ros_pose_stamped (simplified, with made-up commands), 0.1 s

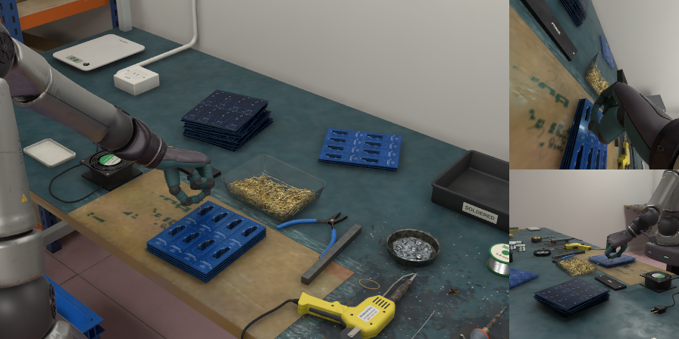R 509 95 39, 4 -45 -89, 99 -9 9, 0, tips 17 40 106, 19 50 108, 7 45 63, -10 42 56, -22 41 51. Base. Camera -263 -746 821, 63 57 -53, 67 -74 -1
pose: {position: {x: 0.5087, y: 0.0952, z: 0.0390}, orientation: {x: 0.726, y: 0.647, z: -0.139, w: 0.185}}
gripper: {position: 0.0000}
thumb: {thumb_x: 0.0165, thumb_y: 0.0396, thumb_z: 0.1060}
index: {index_x: 0.0192, index_y: 0.0505, index_z: 0.1079}
middle: {middle_x: 0.0066, middle_y: 0.0447, middle_z: 0.0625}
ring: {ring_x: -0.0096, ring_y: 0.0421, ring_z: 0.0561}
little: {little_x: -0.0216, little_y: 0.0408, little_z: 0.0512}
base: {forward: 0.0000, left: 0.0000, turn_left: 0.000}

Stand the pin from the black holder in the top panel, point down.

pose: {position: {x: 0.5086, y: 0.0957, z: 0.0366}, orientation: {x: 0.726, y: 0.647, z: -0.140, w: 0.185}}
thumb: {thumb_x: 0.0195, thumb_y: 0.0538, thumb_z: 0.0970}
index: {index_x: 0.0226, index_y: 0.0371, index_z: 0.0978}
ring: {ring_x: -0.0097, ring_y: 0.0419, ring_z: 0.0564}
little: {little_x: -0.0210, little_y: 0.0400, little_z: 0.0519}
base: {forward: 0.0000, left: 0.0001, turn_left: 0.000}
